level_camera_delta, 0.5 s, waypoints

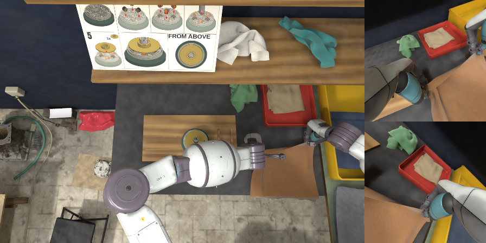R 567 1129 209, 11 93 -35, 0 35 94, 0, tips 19 55 153, 33 64 155, 5 65 155. L 323 1126 151, 26 91 -33, 0 -35 -94, 0, tips 22 -49 151, 31 -67 154, 6 -64 153. Base. Camera 1209, 0 97 26, 100 0 0

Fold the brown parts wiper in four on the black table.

R500500518500500500500t504523491i497483493m501493496 L500500518499500500500t502485494i499512495m500502498 B500500500
